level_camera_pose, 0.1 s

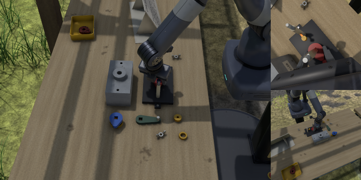R 79 916 865, 16 93 34, 89 1 -45, 47. Base. Camera 958, -1 75 66, 100 1 0
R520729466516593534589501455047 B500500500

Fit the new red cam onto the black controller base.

R520729466516593534589501455062
